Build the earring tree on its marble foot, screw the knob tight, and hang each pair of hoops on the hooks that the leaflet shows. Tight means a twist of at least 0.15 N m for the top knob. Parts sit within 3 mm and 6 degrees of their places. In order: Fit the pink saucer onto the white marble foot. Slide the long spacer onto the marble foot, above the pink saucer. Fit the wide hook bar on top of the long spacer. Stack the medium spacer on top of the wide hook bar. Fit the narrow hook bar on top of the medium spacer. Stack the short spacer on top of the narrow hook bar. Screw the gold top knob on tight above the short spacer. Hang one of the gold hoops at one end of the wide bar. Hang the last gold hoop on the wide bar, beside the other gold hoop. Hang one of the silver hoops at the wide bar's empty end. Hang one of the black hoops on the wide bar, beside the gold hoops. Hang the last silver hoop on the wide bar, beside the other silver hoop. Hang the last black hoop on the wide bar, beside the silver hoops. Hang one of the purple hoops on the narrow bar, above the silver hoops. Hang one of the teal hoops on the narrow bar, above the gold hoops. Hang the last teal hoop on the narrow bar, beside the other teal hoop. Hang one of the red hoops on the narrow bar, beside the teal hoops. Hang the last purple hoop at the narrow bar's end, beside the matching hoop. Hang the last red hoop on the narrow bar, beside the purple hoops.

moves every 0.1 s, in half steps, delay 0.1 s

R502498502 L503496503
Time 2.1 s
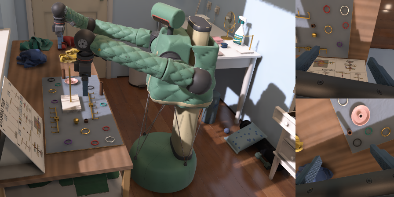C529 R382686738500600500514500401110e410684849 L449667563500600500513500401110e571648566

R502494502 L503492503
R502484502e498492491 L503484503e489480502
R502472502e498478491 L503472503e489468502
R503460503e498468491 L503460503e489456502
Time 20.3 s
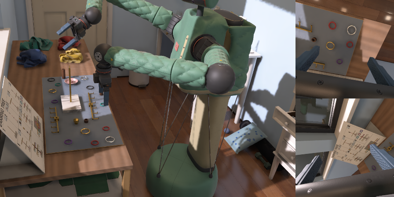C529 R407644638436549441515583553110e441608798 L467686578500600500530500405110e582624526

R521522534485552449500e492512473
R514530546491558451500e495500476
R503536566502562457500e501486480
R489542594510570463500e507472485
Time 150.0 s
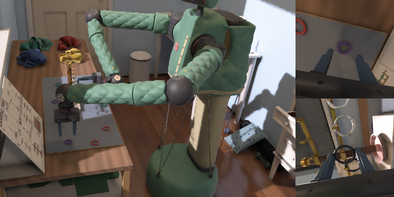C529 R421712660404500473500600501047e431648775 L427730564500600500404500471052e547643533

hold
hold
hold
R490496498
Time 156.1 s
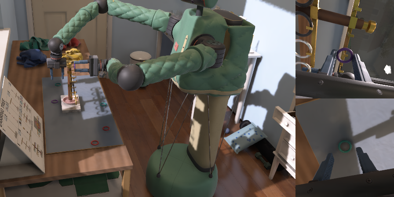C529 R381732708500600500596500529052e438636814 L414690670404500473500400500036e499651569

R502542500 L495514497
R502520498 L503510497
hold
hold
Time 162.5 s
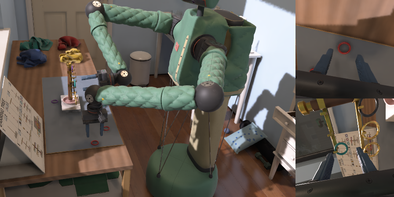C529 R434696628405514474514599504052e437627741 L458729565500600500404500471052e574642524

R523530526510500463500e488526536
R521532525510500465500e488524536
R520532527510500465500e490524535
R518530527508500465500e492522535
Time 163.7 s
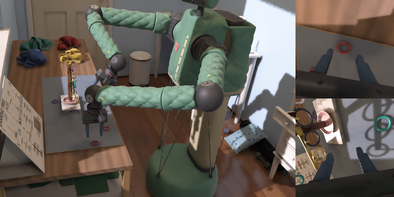C529 R447717644445582485579557523052e432640765 L458730565500600500404500471052e574643524

R524528528510498463500
R524528530510500463500
R524526528510500465500
R524526528510500465500
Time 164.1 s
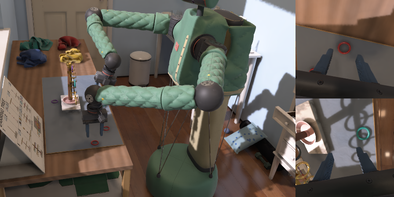C529 R452723650469595491591532527052e431645772 L458730565500600500404500471052e574642524

R522524528510500465500
R522524528510500465500e501532515 Le487502503
R519516523508500473500
R513510515506500481500
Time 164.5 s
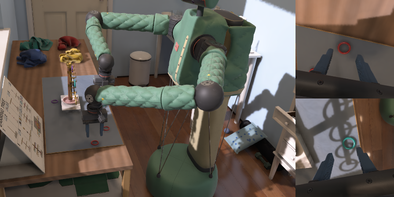C529 R457729655494600498596507528052e431651777 L458730565500600500404500471052e574642524

R506502508
hold
R503498503
hold
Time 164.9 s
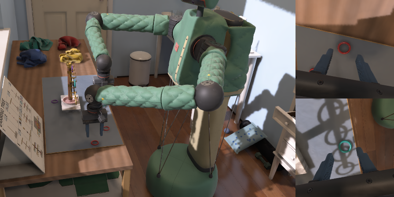C529 R458730656500600500596500528052e431653778 L458730565500600500404500471052e574642525

R502498502
hold
R502516502
R502542502498498500500
R502552502
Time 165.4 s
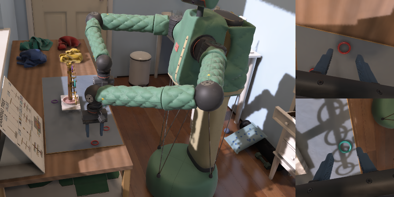C529 R458731657499600500596500528052e431654778 L458729565500600500404500471052e574642525

R502544502
R502526502
R502510502
hold
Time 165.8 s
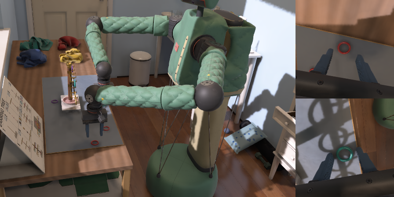C529 R458741657500600500596500529052e431660778 L458730565500600500404500471052e574642525

R502500502500500500460
R502500502500500500460
R502500502500500500460
R500500502500500500490
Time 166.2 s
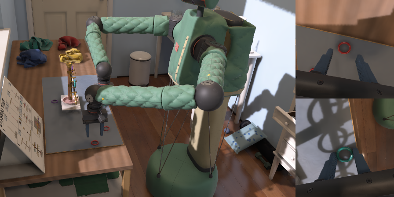C529 R458741657500600500596500529036e431661777 L458729565500600500404500471052e574642525

R500492502500500502490
R500472502500502502490
R498454500498502508500e498474498
R492448498494500519500e497460493 Le485498503
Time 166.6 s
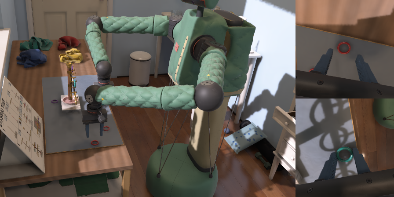C529 R458738656499600500596501529036e431660778 L458730565500600500404500471052e574642525

R487452493491500531500
R484462490490500535500
R480458487490500537500
R478460487488500536500
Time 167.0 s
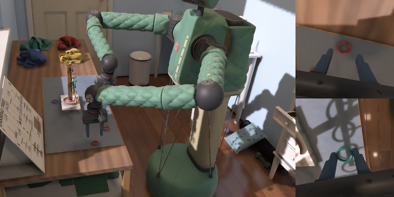C529 R455729654477597493593523528036e431651776 L458729565500600500404500471052e574642525

R478460487488500536500
R476460486490500537500
R477460484490502537500e500472473
R479460485490502537500e502474472 Le485508501
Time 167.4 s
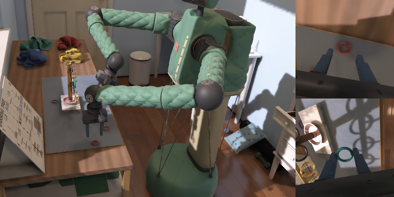C529 R449721651453587486583549525036e431644774 L458730565500600500404500471052e574642525

R480460487490500537500e502476474
R479460485490500537500e502482472
R479454485490500537500e502480472
R480458487490502535500e503482470
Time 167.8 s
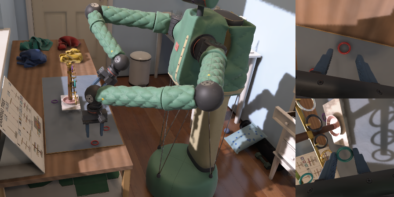C529 R445713647432570480567571520036e432637768 L458730565500600500404500471052e574642524

R480458487490502537500
R481456485490500537500
R482456488490500537500
R482458488490500537500
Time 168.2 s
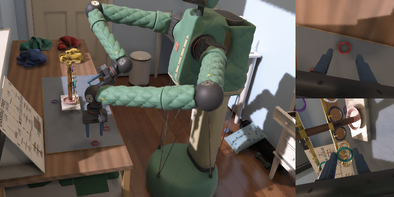C529 R440704644416548476546588514036e433633763 L458730565500600500404500471052e574642524

R482456488490500535500e506482466
R482456488490502535500e506480464
R480458487490502537500e506484464
R476466488490500537500e509490463
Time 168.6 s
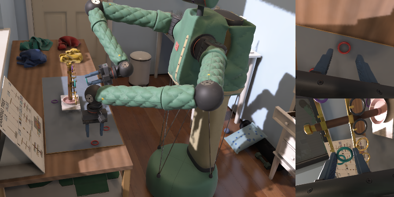C529 R436695641406523474522597506036e434628756 L458730565500600500404500471052e574642524

R472470489490500533500
R469478491493500523500
R471488493495500513500
R484494498499500506500
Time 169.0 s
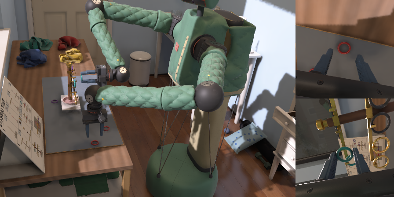C529 R429690638404502473502600500036e435625751 L458730565500600500404500471052e574642525

hold
hold
hold
hold
Re503498486
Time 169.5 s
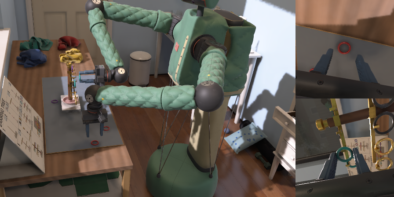C529 R428690638404500473500600500036e435625751 L458730565500600500404500471052e574642524

Re510474476
Re519450461
Re525444454
Re527444453
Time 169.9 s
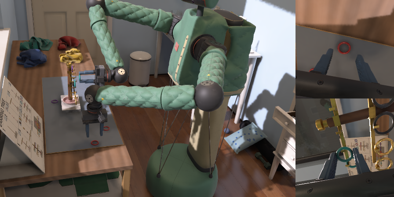C529 R428690638404500473500600500036e438618747 L458730565500600500404500471052e574642524

Re529446453
Re523462462
hold
hold
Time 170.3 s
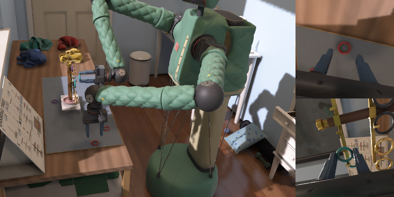C529 R428690638404500473500600500036e443606739 L458730565500600500404500471052e574642525

hold
R488496499
R477496495498500502500e499508494 L502500502
R471498493 L502522502
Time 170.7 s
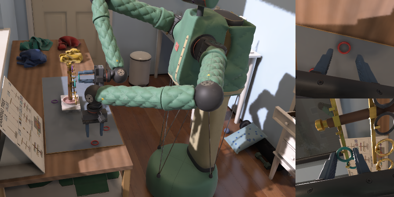C529 R426690637404500473500600500036e443605739 L458730565500600500404500471052e574642525

R475500494 L503546503
R482508498 L504550501e476514505
R494514501 L503540503e476514505
R501510504 L501518504e481512504
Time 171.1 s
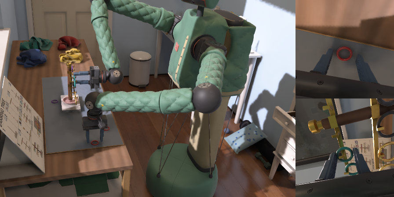C529 R421692636404500473500600499036e443606739 L458739565500600500404500471052e573644525

hold
L502498502
R502498502500502500512 L502498500500500500460
L502496500500500500460
